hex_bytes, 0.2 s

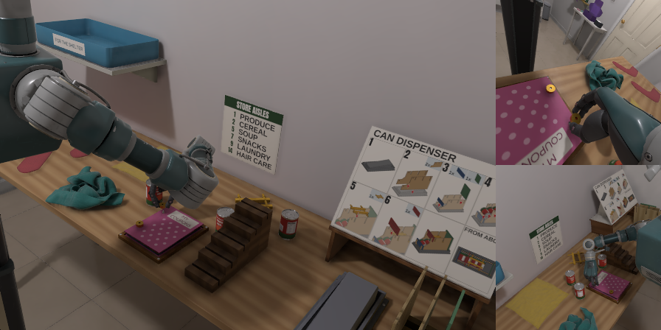R -199 797 1172, -2 99 -13, -99 0 11, 15, tips 15 33 124, 24 64 125, 6 63 125, -10 43 56, -22 42 51. Base. Camera 861, 5 47 88, 100 -10 0

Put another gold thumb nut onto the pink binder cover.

7F57E881F800800800FF0800800800800800800800800800800800800800800800800800800
